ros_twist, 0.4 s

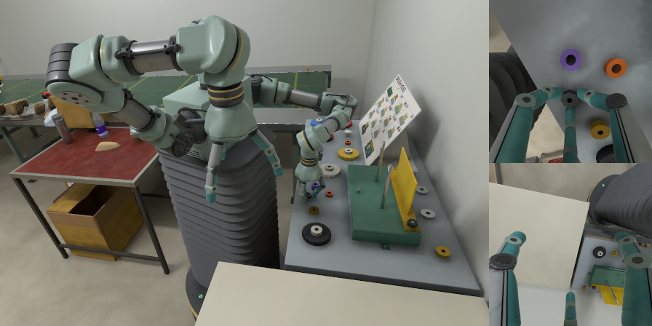R 381 -358 404, 0 0 -100, 0 100 0, 142, tips 0 -82 147, 71 41 147, -71 41 147. L 353 78 19, -3 6 -100, 89 46 0, 28, tips 0 21 147, 19 -11 146, -20 -12 146. Base. Camera 686 -737 736, -50 67 -54, 83 55 -10

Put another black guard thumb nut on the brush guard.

right_twist: {linear: {x: 0.000, y: 0.000, z: 0.000}, angular: {x: 0.00, y: 0.00, z: 0.00}}
right_gripper: {position: 0.142}
right_thumb: {thumb_x: 0.000, thumb_y: 0.000, thumb_z: 0.000}
right_index: {index_x: 0.000, index_y: 0.000, index_z: 0.000}
right_middle: {middle_x: 0.000, middle_y: 0.000, middle_z: 0.000}
left_twist: {linear: {x: 0.000, y: 0.000, z: 0.000}, angular: {x: 0.00, y: 0.00, z: 0.00}}
left_gripper: {position: 0.007}
left_thumb: {thumb_x: 0.000, thumb_y: -0.024, thumb_z: -0.013}
left_index: {index_x: -0.029, index_y: 0.018, index_z: -0.018}
left_middle: {middle_x: 0.030, middle_y: 0.020, middle_z: -0.018}
cmd_vel: {linear: {x: 0.000, y: 0.000}, angular: {z: 0.000}}
